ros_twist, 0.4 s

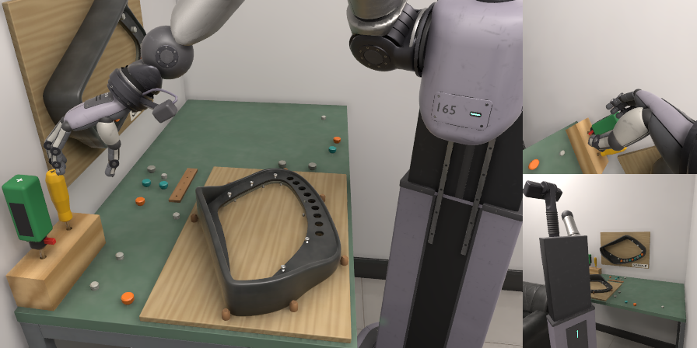R 543 -402 275, 17 -14 -98, 73 -64 22, 52, tips 13 7 105, 17 71 105, 3 72 105, -10 72 102. Base. Camera 867 133 583, -71 -50 -49, -57 82 -1

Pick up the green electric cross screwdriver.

twist: {linear: {x: 0.050, y: -0.203, z: -0.016}, angular: {x: -0.07, y: -0.06, z: -0.65}}
gripper: {position: 0.052}
thumb: {thumb_x: 0.000, thumb_y: 0.000, thumb_z: 0.000}
index: {index_x: 0.000, index_y: 0.000, index_z: 0.000}
middle: {middle_x: 0.000, middle_y: 0.000, middle_z: 0.000}
ring: {ring_x: 0.000, ring_y: 0.000, ring_z: 0.000}
cmd_vel: {linear: {x: 0.000, y: 0.000}, angular: {z: 0.000}}
